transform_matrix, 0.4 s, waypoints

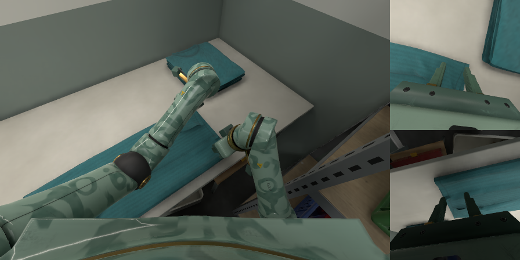R 375 -89 872, 31 21 -93, -58 82 0, 42. L 546 34 886, 38 27 -88, 57 -82 0, 42. Base. Head 0 58. Camera 137 0 1353, 53 0 -85, 0 -100 0
right matrix: -0.756 -0.576 0.310 0.375 -0.535 0.817 0.214 -0.089 -0.376 -0.004 -0.927 0.872; gripper: 0.042
left matrix: 0.724 0.573 0.384 0.546 0.506 -0.819 0.269 0.034 0.469 -0.001 -0.883 0.886; gripper: 0.042
base: 0.000 0.000 0.000
head: 0.001 1.013

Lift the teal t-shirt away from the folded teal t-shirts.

right matrix: -0.761 -0.569 0.310 0.382 -0.529 0.822 0.211 -0.104 -0.375 -0.004 -0.927 0.834
left matrix: 0.724 0.573 0.385 0.565 0.506 -0.819 0.269 0.024 0.469 0.000 -0.883 0.833
base: 0.000 0.000 0.001
